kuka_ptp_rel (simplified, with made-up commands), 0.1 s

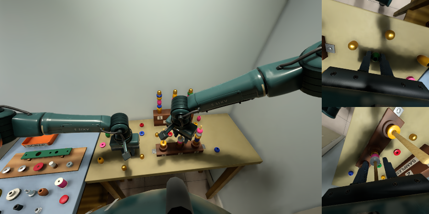R joints 106 10 -125 101 -91 62 -59, 441 -47 876, 18 -12 -98, 54 84 0, 40. L joints 72 47 -100 112 -111 74 -99, 383 185 795, 0 0 -100, -21 98 0, 24. Torso joints 393. Base. Camera 113 9 1329, 75 8 -65, 11 -99 0

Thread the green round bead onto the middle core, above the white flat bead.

R: PTP_REL {A1 0.97, A2 0.41, A3 0.72, A4 0.43, A5 0.97, A6 0.83, A7 -0.26}
L: PTP_REL {A1 0.31, A2 0.16, A3 0.18, A4 0.36, A5 0.29, A6 0.34, A7 0.05}
L: GRIP(18.6)
